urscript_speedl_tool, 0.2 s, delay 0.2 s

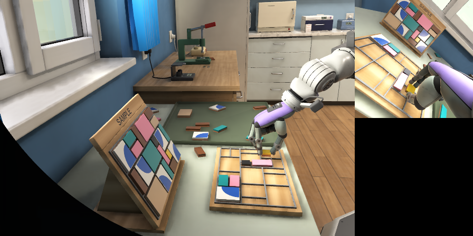R 224 378 781, -2 100 0, -99 -2 15, 19, tips 15 30 122, 23 64 123, 6 64 123, -8 29 65, -17 31 57. Base. Camera 1205, -1 33 94, 100 4 0

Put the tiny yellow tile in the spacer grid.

speedl(in_tool([0.003, -0.003, 0.001, 0.00, 0.00, 0.00]), a=5)
rq_move(244)
set_thumb([0.000, 0.000, 0.000])
set_index([0.000, 0.000, 0.000])
set_middle([0.000, 0.000, 0.000])
set_ring([0.000, 0.000, 0.000])
set_little([0.000, 0.000, 0.000])
set_base([0.000, 0.000, 0.00])
